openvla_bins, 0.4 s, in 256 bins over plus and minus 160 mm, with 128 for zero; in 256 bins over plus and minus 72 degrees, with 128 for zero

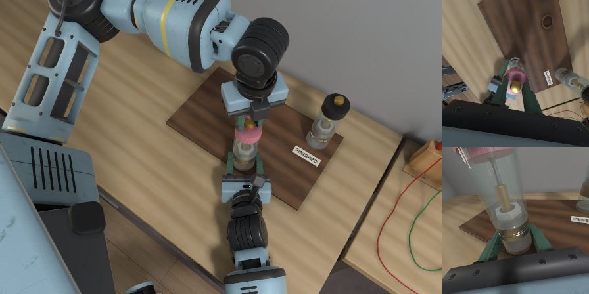R 59 27 817, 1 -73 68, 100 1 0, 57. L 59 -50 674, 0 46 89, 96 -24 13, 30. Base. Camera 774, 1 -46 -89

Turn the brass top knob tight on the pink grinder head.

128 128 128 128 128 128 107 128 126 125 129 88 50 68 128 128 128
